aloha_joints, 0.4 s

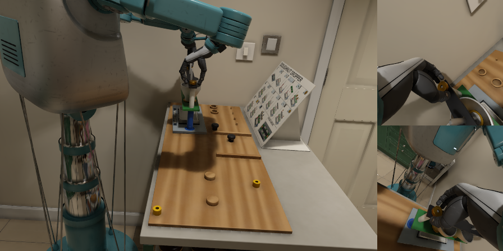R joints 71 49 -81 94 113 -77 -83, 388 -197 226, 0 0 -100, -51 86 0, 35, tips 15 21 124, 21 72 125, 4 72 126. L joints 76 -12 -86 47 37 -91 100, 566 -17 227, 0 0 -100, -76 -65 0, 35, tips 15 -22 125, 21 -72 125, 4 -72 125. Torso joints 488. Base. Camera -442 -932 532, 68 61 -41, 69 -72 7
[1.329, -0.208, -1.494, 0.814, 0.654, -1.594, 1.749, 0.37, 0.015, -0.022, 0.125, 0.021, -0.072, 0.125, 0.004, -0.072, 0.125, 1.236, 0.859, -1.409, 1.633, 1.974, -1.351, -1.447, 0.37, 0.015, 0.021, 0.124, 0.021, 0.072, 0.125, 0.004, 0.072, 0.126, 0.488, 0.000, 0.000, 0.000]

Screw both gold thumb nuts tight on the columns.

[1.370, -0.386, -1.556, 0.466, 0.767, -1.601, 1.856, 0.37, 0.015, -0.022, 0.124, 0.021, -0.072, 0.125, 0.004, -0.072, 0.125, 1.268, 0.778, -1.431, 1.548, 1.987, -1.499, -1.644, 0.37, 0.015, 0.021, 0.124, 0.021, 0.072, 0.125, 0.004, 0.072, 0.126, 0.487, 0.000, 0.000, 0.000]
